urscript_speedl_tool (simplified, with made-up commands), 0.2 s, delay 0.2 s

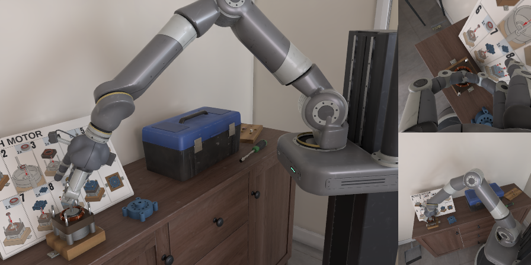R -353 416 781, -51 85 -10, -25 -4 97, 1, tips 0 -14 156, 30 97 176, 0 10 158, -30 96 176. Base. Camera 555, -1 31 95, 100 3 0

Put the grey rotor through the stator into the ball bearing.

speedl(in_tool([-0.014, -0.001, 0.024, 0.00, 0.00, 0.00]), a=5)
rq_move(255)
set_thumb([0.000, 0.000, 0.000])
set_index([0.000, 0.000, 0.000])
set_middle([0.000, 0.000, 0.000])
set_ring([0.000, 0.000, 0.000])
set_base([0.000, 0.000, 0.00])
